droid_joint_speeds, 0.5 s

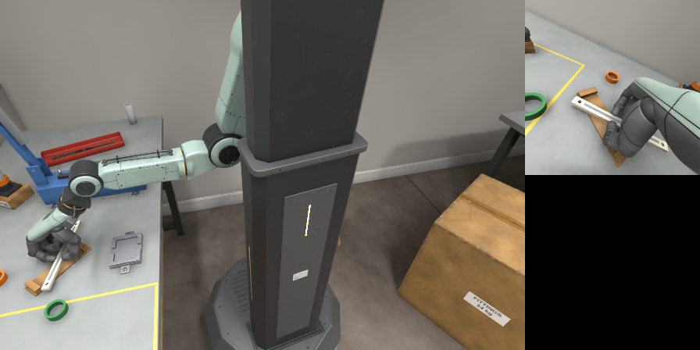R joints -91 13 82 -1 -57 21, 37 606 803, -20 5 -98, 26 96 0, 4, tips 22 38 128, 24 70 130, 8 52 82, -13 48 73. Torso joints 704. Base. Camera -605 271 1508, 72 -27 -65, -35 -94 0

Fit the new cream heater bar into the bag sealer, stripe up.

[0.00, 0.00, 0.04, 0.00, -0.04, 0.00, 1.00, 0.000, -0.006, 0.003, 0.000, 0.005, 0.003, 0.000, 0.002, -0.008, 0.000, 0.004, -0.009, 0.000, 0.000, 0.000, 0.000]
